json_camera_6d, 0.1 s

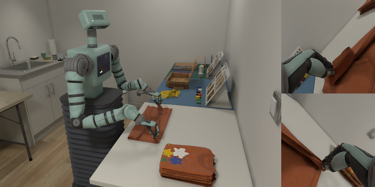R 84 236 1195, 32 91 25, 90 -21 -38, 0, tips 12 30 105, 18 41 105, 3 43 107. L 132 77 1515, 32 92 25, -90 21 38, 0, tips 13 -32 105, 19 -42 106, 5 -41 106. Base. Camera 690, -3 -94 -35
{"right": {"position": [0.084, 0.236, 1.195], "rotation": [0.295, -0.344, 0.892, 0.900, -0.212, -0.380], "gripper": 0.000, "thumb": [0.012, 0.030, 0.105], "index": [0.018, 0.041, 0.105], "middle": [0.003, 0.043, 0.107]}, "left": {"position": [0.132, 0.077, 1.515], "rotation": [-0.297, 0.344, -0.891, -0.901, 0.209, 0.381], "gripper": 0.000, "thumb": [0.013, -0.032, 0.105], "index": [0.019, -0.042, 0.106], "middle": [0.005, -0.041, 0.106]}, "base": [0.000, 0.000, 0.000]}

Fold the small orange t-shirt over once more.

{"right": {"position": [0.081, 0.240, 1.198], "rotation": [0.295, -0.343, 0.892, 0.894, -0.230, -0.384], "gripper": 0.000, "thumb": [0.017, 0.063, 0.088], "index": [0.015, 0.022, 0.095], "middle": [0.005, 0.027, 0.098]}, "left": {"position": [0.121, 0.088, 1.524], "rotation": [-0.296, 0.347, -0.890, -0.896, 0.221, 0.385], "gripper": 0.000, "thumb": [0.016, -0.064, 0.088], "index": [0.015, -0.023, 0.095], "middle": [0.004, -0.030, 0.099]}, "base": [0.000, 0.000, 0.000]}
